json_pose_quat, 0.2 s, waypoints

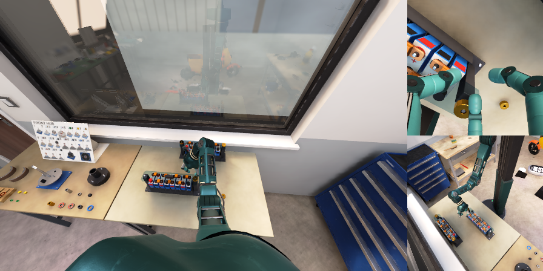R 402 325 1006, 0 0 -100, 61 -79 0, 38, tips 0 -29 152, 25 15 152, -20 12 151. Base. Head 34 46. Camera 97 46 1730, 57 39 -72, 56 -83 0
{"arm": {"position": [0.402, 0.325, 1.006], "rotation": [0.001, 0.946, 0.325, 0.001], "gripper": 0.038, "thumb": [0.000, -0.029, 0.152], "index": [0.025, 0.015, 0.152], "middle": [-0.020, 0.012, 0.151]}, "base": [0.000, 0.000, 0.000], "head": [0.599, 0.801]}

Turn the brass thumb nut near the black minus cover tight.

{"arm": {"position": [0.399, 0.312, 1.005], "rotation": [0.002, 0.946, 0.325, 0.000], "gripper": 0.044, "middle": [-0.028, 0.017, 0.154]}}
